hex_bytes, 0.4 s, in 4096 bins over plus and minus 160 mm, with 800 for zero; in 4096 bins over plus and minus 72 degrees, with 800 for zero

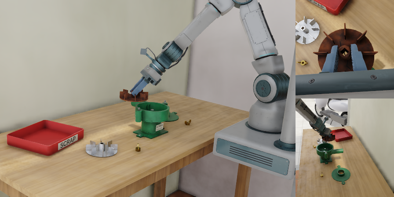R -31 391 1534, -64 75 -15, -21 1 98, 23. Base. Camera 574, 2 26 97, 100 -6 0

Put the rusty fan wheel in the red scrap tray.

B0971BB4D8178017DCFFF800800800
